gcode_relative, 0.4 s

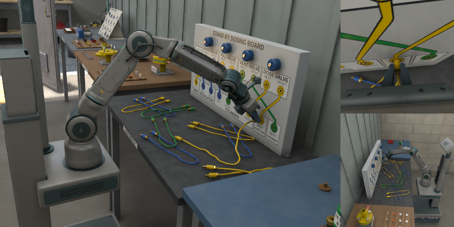R 701 -253 104, 65 -5 -76, -7 -100 0, 14. Base. Camera -189 -1175 604, 44 82 -37, 89 -46 4

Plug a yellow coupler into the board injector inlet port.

G91 G1 X0.0 Y0.0 Z0.0 A0.0 B0.0 C0.0 S0.0
